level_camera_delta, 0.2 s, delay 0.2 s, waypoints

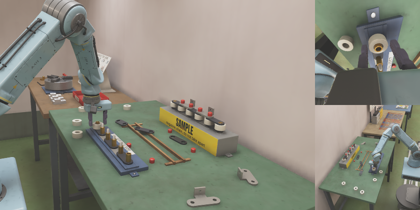R -244 403 1093, 0 100 1, 87 -1 49, 48. Base. Camera 454, 1 28 96, 100 -5 0

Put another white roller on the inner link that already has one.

R473469523500500500503
